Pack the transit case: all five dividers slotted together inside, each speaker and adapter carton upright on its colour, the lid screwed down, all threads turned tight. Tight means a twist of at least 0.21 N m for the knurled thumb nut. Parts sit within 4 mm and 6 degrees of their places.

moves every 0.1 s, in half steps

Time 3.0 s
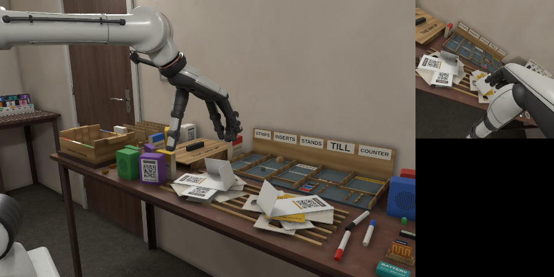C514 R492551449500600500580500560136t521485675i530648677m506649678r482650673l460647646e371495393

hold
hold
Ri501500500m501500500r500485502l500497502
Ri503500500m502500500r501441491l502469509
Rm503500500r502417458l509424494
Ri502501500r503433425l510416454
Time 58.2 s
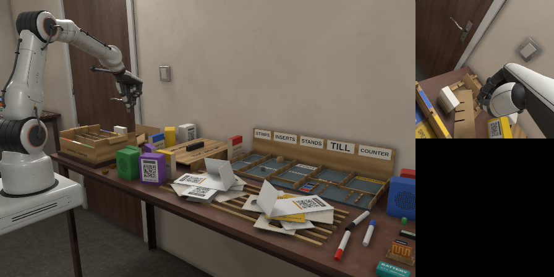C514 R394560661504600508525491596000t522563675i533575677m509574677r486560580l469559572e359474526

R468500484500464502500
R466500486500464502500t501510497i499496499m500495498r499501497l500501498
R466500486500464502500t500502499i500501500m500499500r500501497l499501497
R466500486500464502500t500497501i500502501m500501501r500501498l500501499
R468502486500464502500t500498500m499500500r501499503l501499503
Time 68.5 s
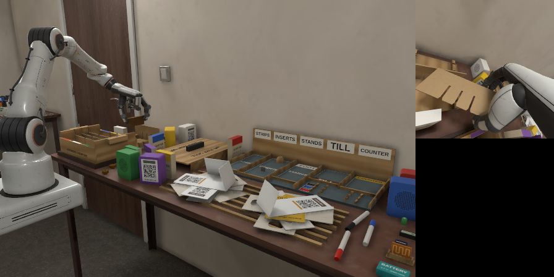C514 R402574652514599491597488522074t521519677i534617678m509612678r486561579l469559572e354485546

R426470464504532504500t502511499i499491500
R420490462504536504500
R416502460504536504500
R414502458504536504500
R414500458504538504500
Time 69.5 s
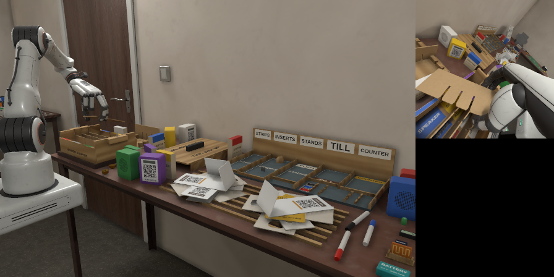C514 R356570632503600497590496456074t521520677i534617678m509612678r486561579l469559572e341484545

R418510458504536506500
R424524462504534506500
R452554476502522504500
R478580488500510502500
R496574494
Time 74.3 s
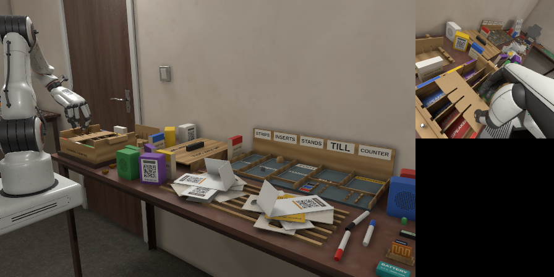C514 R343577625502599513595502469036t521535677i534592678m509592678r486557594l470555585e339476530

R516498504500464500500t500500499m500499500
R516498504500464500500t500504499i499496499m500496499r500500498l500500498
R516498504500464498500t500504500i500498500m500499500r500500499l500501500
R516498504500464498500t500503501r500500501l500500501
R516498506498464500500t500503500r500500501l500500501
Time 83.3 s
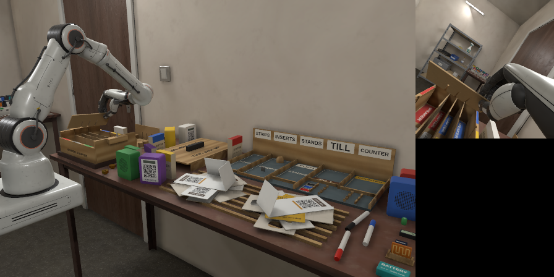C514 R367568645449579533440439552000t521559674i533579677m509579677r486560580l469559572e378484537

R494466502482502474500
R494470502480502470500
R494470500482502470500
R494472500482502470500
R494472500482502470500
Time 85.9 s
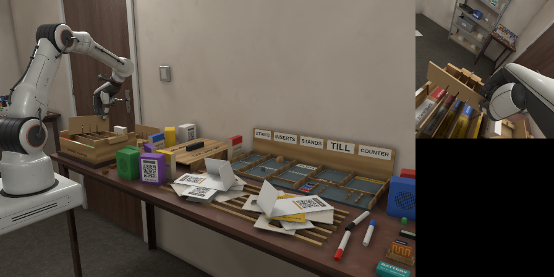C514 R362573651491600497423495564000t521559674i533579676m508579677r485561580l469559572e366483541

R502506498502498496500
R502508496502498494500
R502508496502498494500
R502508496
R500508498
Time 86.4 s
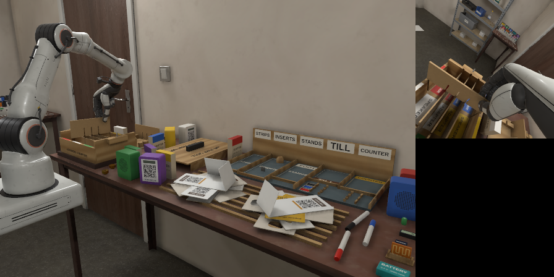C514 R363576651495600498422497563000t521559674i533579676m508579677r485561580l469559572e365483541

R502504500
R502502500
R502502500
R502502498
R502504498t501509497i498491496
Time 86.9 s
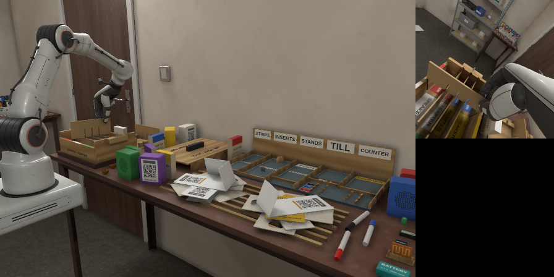C514 R363577652495600498422497563000t521559674i533579676m508579677r485561580l469559572e366483542

R500508496502500500500
R498508494504500498500
R498504494504500496500
R496502494
R498502494502500498500
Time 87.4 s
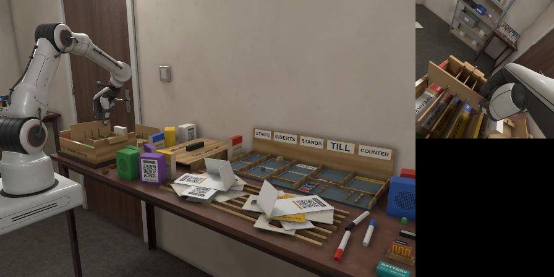C514 R363579651496600500422497563000t521558674i533579676m508579676r485561580l469559572e365482541

hold
R500498496502500500500
hold
hold
R498512496500500498500
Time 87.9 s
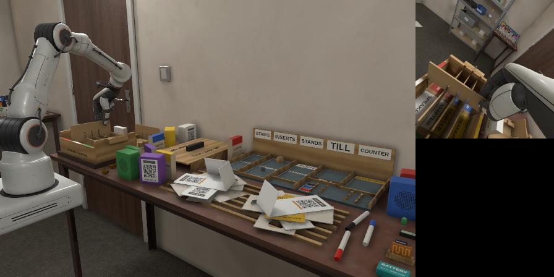C514 R363580651497600501422497563000t521558674i533579676m508578676r485561580l469559572e365482540

R496528496502500496500
R498534496
R500532496
R502534496
R500532498
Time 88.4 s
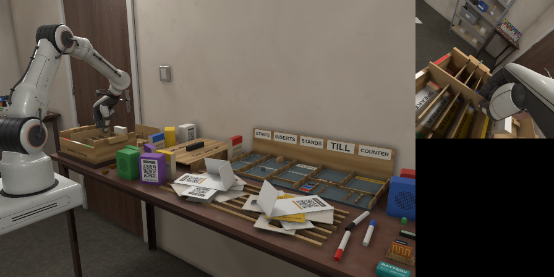C514 R362590651498600501422498563000t521558674i533579676m508578676r485561580l469559572e365483542

R500530498
R500530496
R500526496
R502518498
R500508498
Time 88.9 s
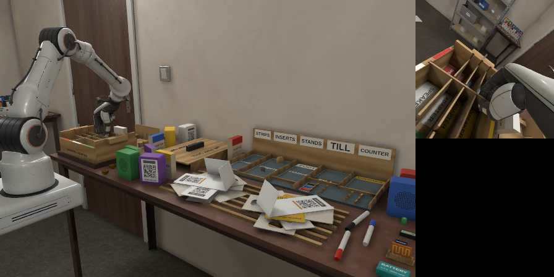C514 R362597651498600501422498563000t521558674i533579676m508578676r485561580l469559572e366485545

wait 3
Rt500505499i499495499m500495498
Rt500499500i500500501m500499500
Ri500501500m500501500
R500496498
R500486496
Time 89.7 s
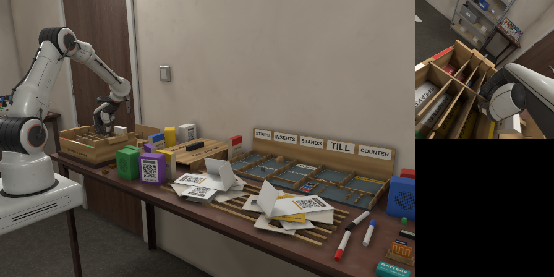C514 R362597651499600502422498563002t521556674i533580677m508580677r485561580l469559572e366485545

R500474496
R502466498
R502468498
R500480498i500499499
Rm500499499
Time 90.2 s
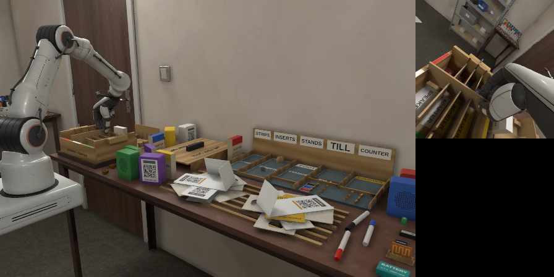C514 R362590651499600502422498563002t521557674i533580676m508580677r485561580l469559572e365484543

Rr501500500l499500500
Rt500501500
R500500496
R500512496t500502500i500499500
R502526498t500502499m500499500r499500500l501500500
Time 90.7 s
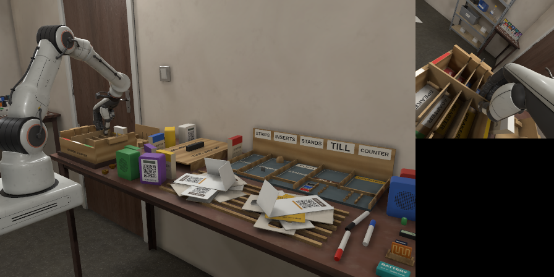C514 R362592651498600502422498563002t521557675i533580676m508580676r486561580l468559572e365484543

R502530498
R502522498i499498500
R500510496
Rt500502499m499498499
hold
hold
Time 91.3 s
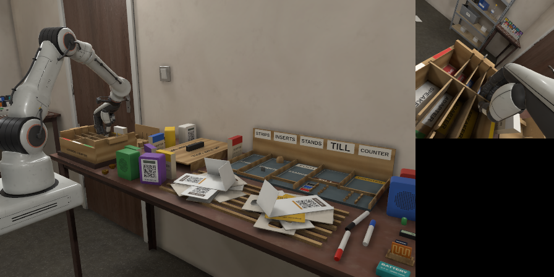C514 R362597651498600502422498563002t521557674i532579676m508579676r486561580l468559572e366485545

R500496498t500495500i501506500m500506500r500499501l501499501
Rt500488501i501512500m501512500r500499502l501499502
Rt501486502i501513501m501512501r500497509l501498504
Rt501491502i501506501m501506501r500498506l501497508
Ri500500501r500499504l501499505
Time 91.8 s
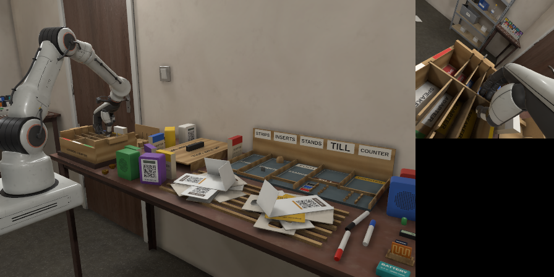C514 R362597651498600502422498563028t522543676i534592677m509592677r486558587l469556579e366485545

Rt500499501m500500501r500500503l501500502
Rl501500502
Rr500500503
Rr500500503l500500502
Rr500500503l500500503
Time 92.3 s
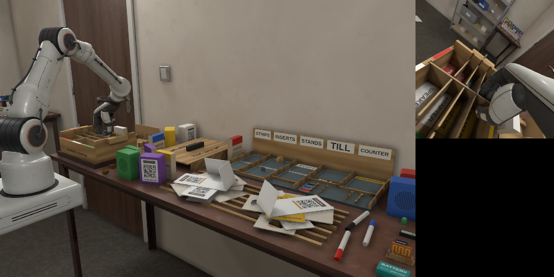C514 R362597651499600502422498563028t522542677i533591678m509592678r486557591l469556582e366485545

R500494498t500503500i500498500m500497500r500500503
R500482498i501500500m500499499l501499502
R500468496t500509497i500497499m500496498r500500498l501500499
R500460496t500501500i500501500m501500500r500499500l501500500
R502462498t500506499i499497500m500497500r500500499l500500499
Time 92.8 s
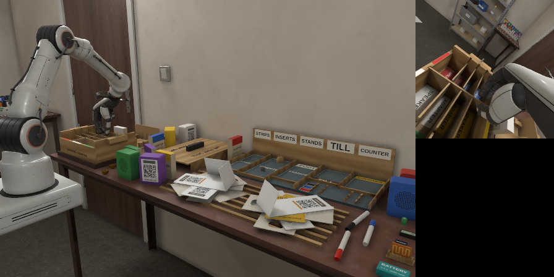C514 R362590651499600502422498563020t522547676i533589677m509589677r486557593l470556584e365484543

R502478498t501512496i499494498m500494498r500500496l500500497
Rt500498501i500500501m500499501r500500501l500500501
R500498498t500497501i500501501m500501501r500500502
Rt500503500i500498500m500499500r500501499l500500499
Rt500496501i501499500m500501500r500500501l500500501
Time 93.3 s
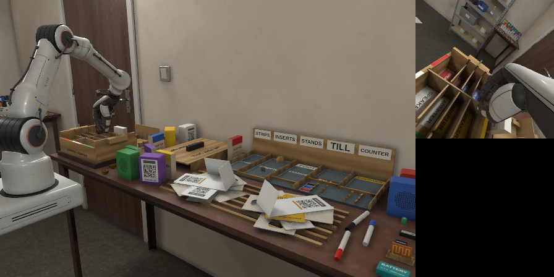C514 R362588651498600502422498563011t522553675i533585677m509585677r486558591l470556583e365483542

R500498496
R502486498t499496502m500501501
R504466500500502500500t500505499i499499500m500498500r500500499l501500499
R514458504500512500500t500502500i499499500m500499500r499500500l501500500
R530466512502524500500t500498500i500499500m500499500
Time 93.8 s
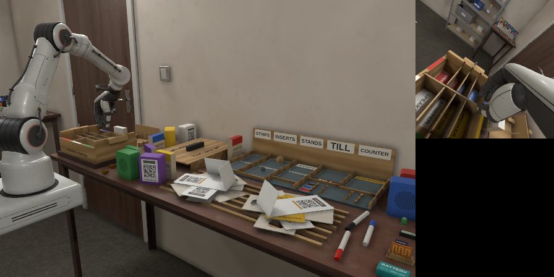C514 R365582652499600502426498568014t522550676i533585678m509586677r486557593l470555584e365482540

R544482520502532500500r500500501
R546492524502536500500
R546498524502538500500
R548498522504538500500
R550498522504538500500
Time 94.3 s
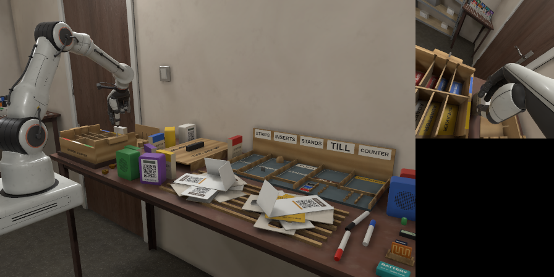C514 R378581659499600503454497588017t521547676i534585678m509585678r486557594l470555585e366481539

R550498524504538498500
R548498524504538498500
R548496524504538498500
R548496522502536498500
R546498524502538498500
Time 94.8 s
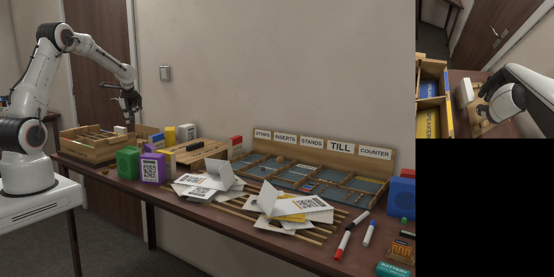C514 R391581667500600504488496599017t521547676i534585678m509585678r486557594l470555585e367482540

R546500524504538498500
R548498524504538498500
R548498524504538498500
R548498526502538498500
R546498524502536498500
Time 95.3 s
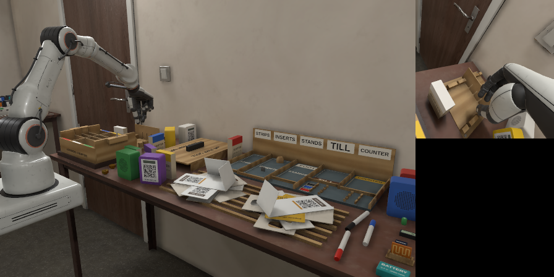C514 R405581674501600506524494597017t521547676i534585678m509585678r486557594l470555585e368485544

R546498524502536496500
R548498524502538496500
R548498526502538498500
R546502524502538498500
R544508522502536496500
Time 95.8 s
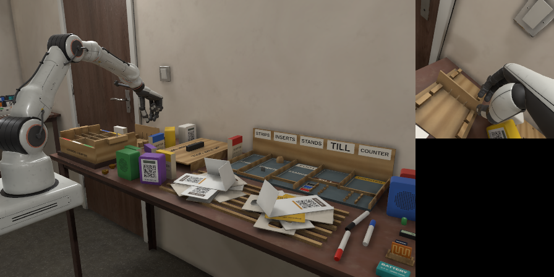C514 R418581681503600506556493583017t521547676i534585678m509585678r486557594l470555585e370491551

R534518518502528496500
R520530510502514498500
R506530502500504498500
R502516498500502498500
hold
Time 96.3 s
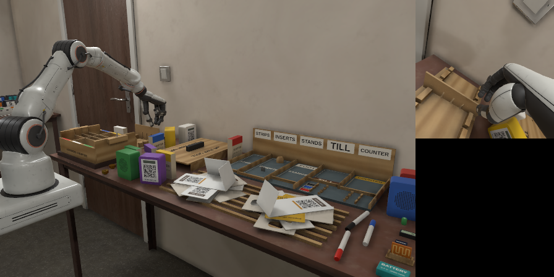C514 R422587684505600506564492576017t521547676i534585678m509585678r486557594l470555585e371496556

hold
hold
R500512496
R498526496500500498500
R498532498
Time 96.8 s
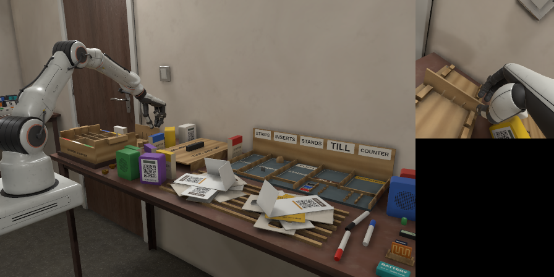C514 R421591684506600506564491576017t521547676i534585678m509585678r486557594l470555585e371496557

R500526500
R502514496
R500502496
R500496498
hold
Rt500502500i500498500m500498500
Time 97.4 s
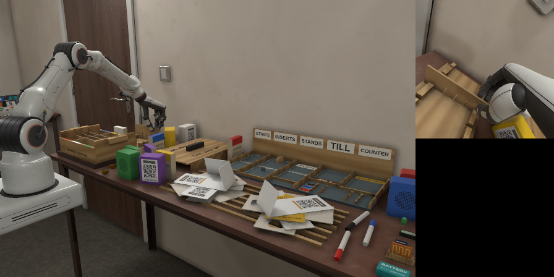C514 R421594684506600506564491576017t521547676i534585678m509585678r486557594l470555585e371498558

R500498496t500505500i500496500m500496500
R500500496i500495500m500496500
Rt500504500i500495500m500495500
Rt500504500i500495500m500495500
Rt500504500i500495500m500495500
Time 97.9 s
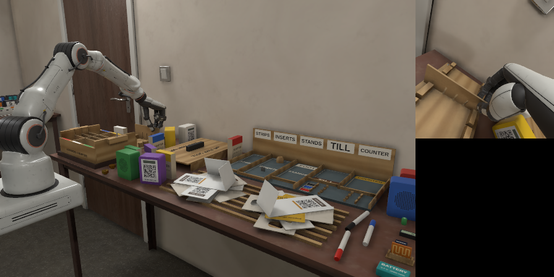C514 R421595684506600506564491576004t522553677i534578678m509579678r486557594l470555585e371497558

Rt500504500i500495500m500495500
R500498498t500503499i499498499m500499499
Rt501512495i498495497m500496497r500501497l500501497
Rt502520492i498492496m499493495r500500496l501500496
Rt502521492i498490496m499491495r500500496l501501496
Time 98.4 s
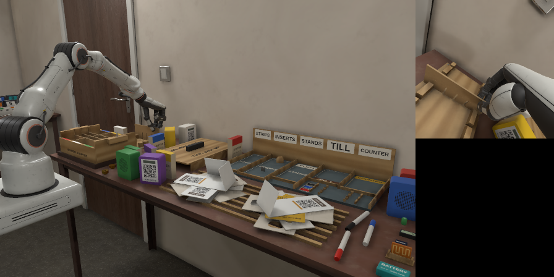C514 R421595684506600506564491576000t521556676i534576678m509577677r486557591l470556582e371498558

Rr500500496l501501496
Rr500500496l501501496
R500486498r500501496l500501497
R500464498m499491496r500501496l500501497
R498434494
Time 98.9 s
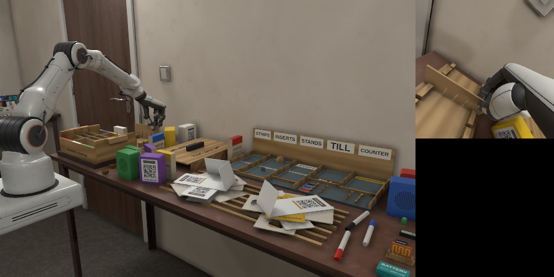C514 R421592684506600506564491576000t521556676i534576677m509576677r486558585l470558577e371497557

R496412490500502500500r499501496l500501497
R486400480500510500500
R474402466500518500500r499501497l500501497
R462416452500526500500
R454444440498534502500r500502499
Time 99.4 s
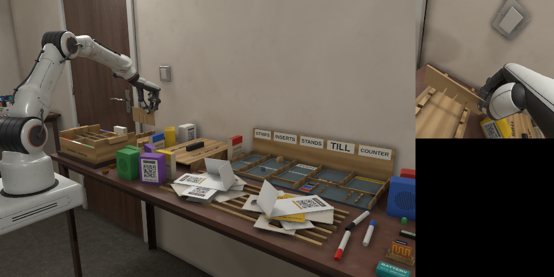C514 R416568677507600507573490568000t521556676i534576677m508576677r486559580l469559573e365487548

R448470436498538502500
R448488436498538500500
R448498434496538500500
R448500434496538502500
R446500434496538502500
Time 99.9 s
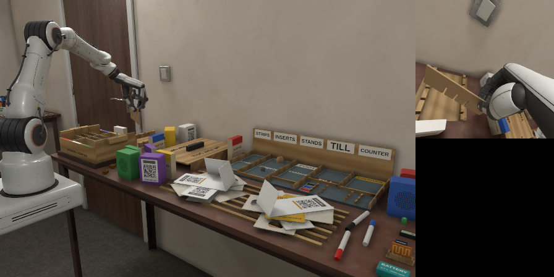C514 R402564660508600505592491538000t521556676i534576677m508576677r486560580l469559572e356480539

R446500434496538500500
R448502434496540500500
R448502434496540502500
R448500434496538502500
R448502434496538502500
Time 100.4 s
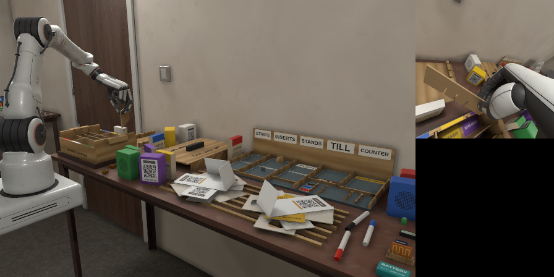C514 R388564643509600502600491503000t521556676i534576677m508576677r486560580l469559572e350477535

R448502434498540502500
R448500434498540502500
R448500432496538502500
R448502434496538502500
R448502436496538502500
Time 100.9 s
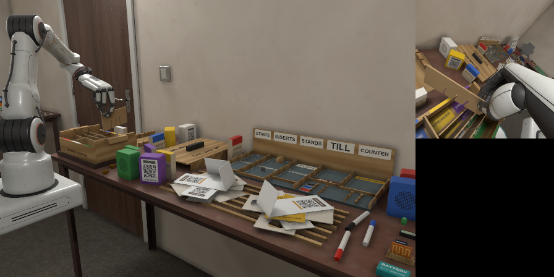C514 R374564625508600499594492467000t521556676i534576677m508576677r486560580l469559572e347476532

R448500434496540502500
R448504434496540502500
R452510438496536502500
R462522452496528502500
R480534474498516502500
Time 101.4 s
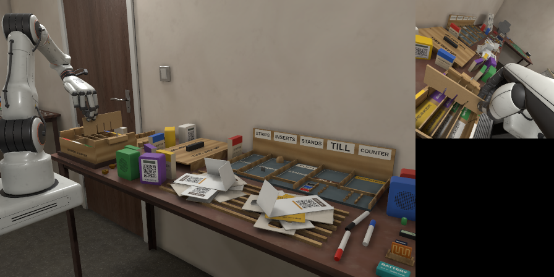C514 R360566610507600496579493439000t521556676i534576677m508576677r486560580l469559572e344476530

R494534488
hold
R502502496
hold
hold
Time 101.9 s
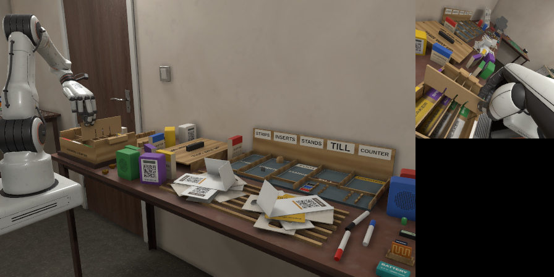C514 R360570608506600495577493437000t521556676i534576677m508576677r486560580l469559572e344476531

R500500498500502498500
R496504496502502496500
R494508496504500496500
R494510494506500496500
R496508496504500496500
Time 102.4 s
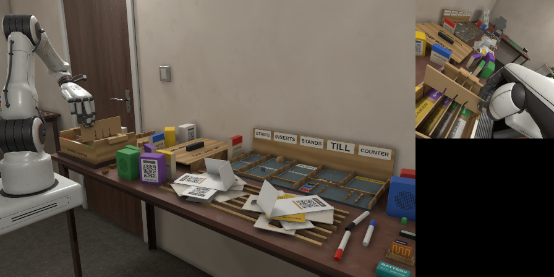C514 R359572608509600498576492436000t521556676i534576677m508576677r486560580l469559572e343476531

R500508498
R500508496
R500506496
R500502496
R498502496
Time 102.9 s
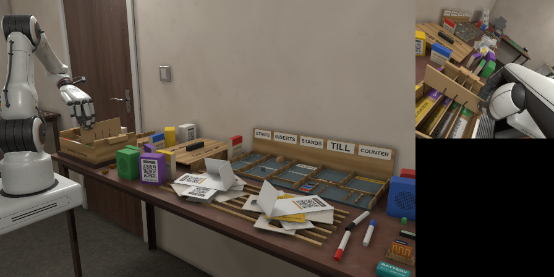C514 R358574607510599498576491436000t521556676i534576677m508576677r486560580l469559572e343476531

R498504496
R500506496
R502508498
R502508500498502502500
R504506500
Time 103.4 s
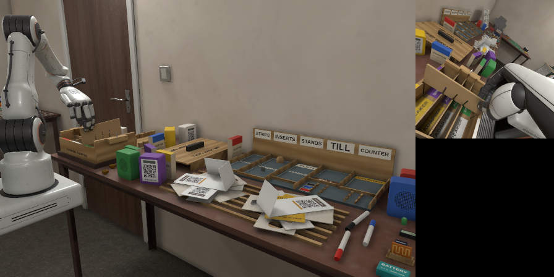C514 R358576607509600498576491435000t521556676i534576677m508576677r486560580l469559572e343477532

R504504502496500504500
R504502500
R502502500
hold
R500498498
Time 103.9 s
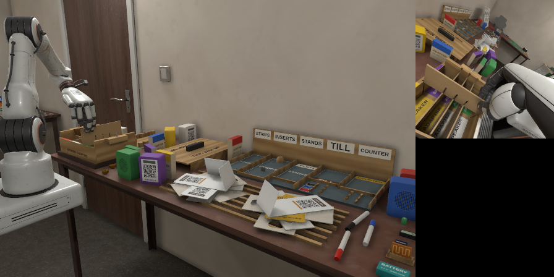C514 R359577608508600496576491435000t521556676i534576677m508576677r486560580l469559572e343477534

hold
hold
hold
R502514500498500502500
R504528502496500504500
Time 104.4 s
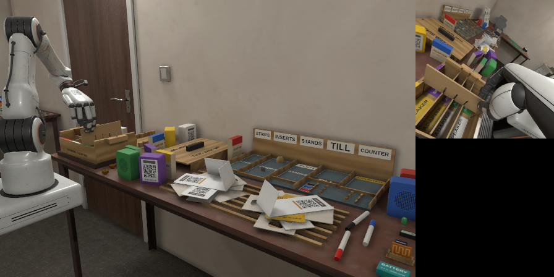C514 R359578608507600495576491436000t521556676i534576677m508576677r486560580l469559572e343478534

R504534502496500502500
R502534500
R502534498
R502534498
R500532498
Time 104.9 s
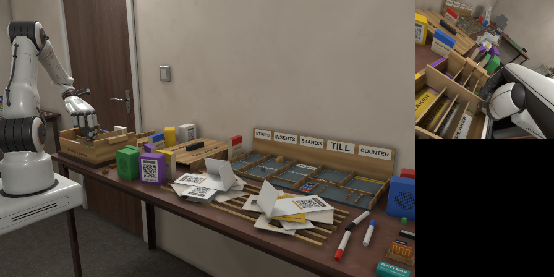C514 R359588609507600493576491436000t521556676i534576677m508576677r486560580l469559572e343480539

R500530498
R500526498
R500518496
R502508498
hold
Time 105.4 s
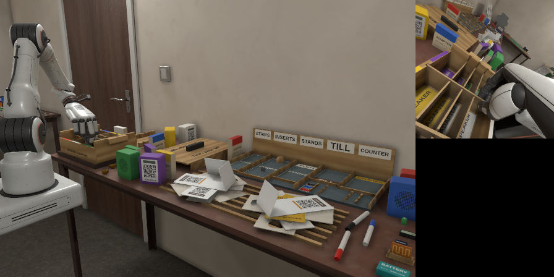C514 R359595609507600493576491436000t521556676i534576677m508576677r486560580l469559572e342482542

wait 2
Rt501510497i499495498m500496498
Rt501500500i500499500m500499500
R500496498t500499500i500501500m500501500
Rt500499500i500502500m500502500
R500488498t500499500i500502500m500502500
R500476496t500498500i500503500m500503500
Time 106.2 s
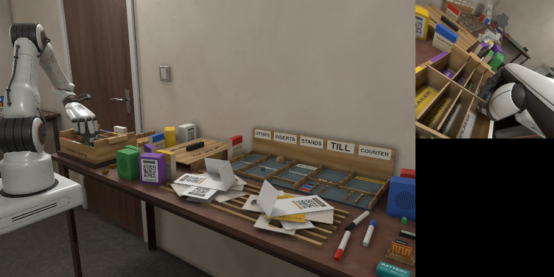C514 R359594609506600493576491436004t521554676i534578678m509579677r486560580l469559572e342482541

R500460496t500497500i500503500
R502452498i500504500m500503500r500498503l500499502
R502456498t500498500m500503500r500499505l501497508
R500462498r500499505l500499506
R500478498i500501500r500498509l500499503
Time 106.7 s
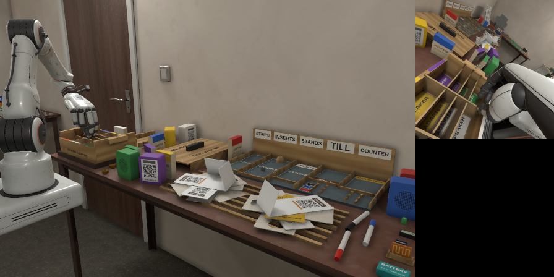C514 R359583608506600494576491436011t521550676i534583678m509583677r486559585l469557578e343479537

Rt500499500l501498504
Rr500499506l501498504
Rl501499504
hold
Rt500493502i500510503m500496497
